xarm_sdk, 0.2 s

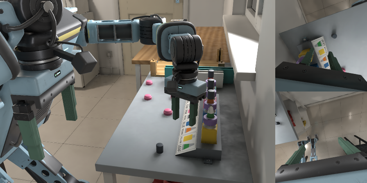R 340 -314 271, 0 0 -100, 0 -100 0, 110. L 537 32 114, 0 -1 -100, -85 53 0, 48. Base. Camera 581 -666 515, -23 88 -41, 97 23 -5
right.set_servo_cartesian([340.4, -314.0, 270.7, -180.0, 0.0, -0.1])
right.set_gripper_position(850)
left.set_servo_cartesian([537.2, 31.6, 114.4, -179.9, -0.6, -121.7])
left.set_gripper_position(370)
base.move(0.0, 0.0, 0.0)

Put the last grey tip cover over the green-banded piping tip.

right.set_servo_cartesian([340.3, -313.9, 270.6, -180.0, 0.0, -0.1])
left.set_servo_cartesian([516.9, 26.6, 94.4, -179.9, -0.6, -100.2])
